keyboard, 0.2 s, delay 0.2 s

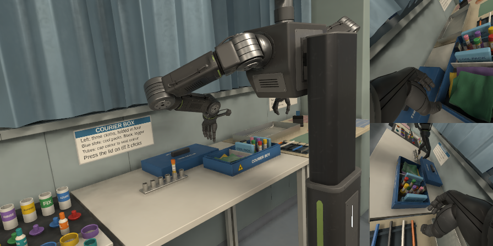R 497 268 1442, 0 100 -1, -100 0 5, 32, tips 13 17 105, 18 62 105, 4 62 105, -11 62 102, -23 63 92. L 102 322 1244, 0 100 1, 3 1 -100, 33, tips 12 -17 104, 18 -62 106, 3 -62 105, -10 -63 102, -23 -64 92. Base. Camera 473, -2 19 98, 99 10 0

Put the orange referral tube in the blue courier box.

L> a33 f2 s15 q3
